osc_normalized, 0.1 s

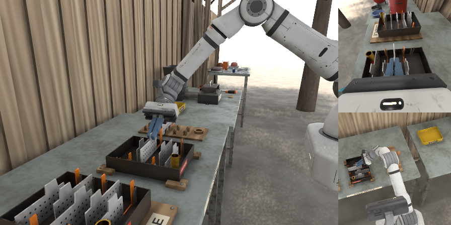R 629 292 102, -9 82 -57, 99 11 0, 3. Base. Camera 291 877 372, 41 -87 -28, -90 -43 0

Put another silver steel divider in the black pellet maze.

[-0.001, 0.000, -0.052, 0.000, 0.000, 0.000, 1.00, 0.000, 0.000, 0.000]
